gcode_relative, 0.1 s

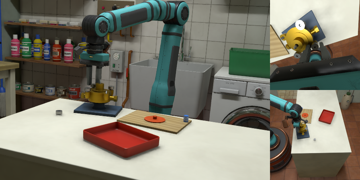R 509 -59 103, 0 0 -100, 9 -100 0, 30. Camera 1495 763 351, -83 -52 -21, -54 84 6

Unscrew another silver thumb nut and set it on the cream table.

G91 G1 X0.0 Y0.0 Z0.0 A0.0 B0.0 C5.6 S30.3
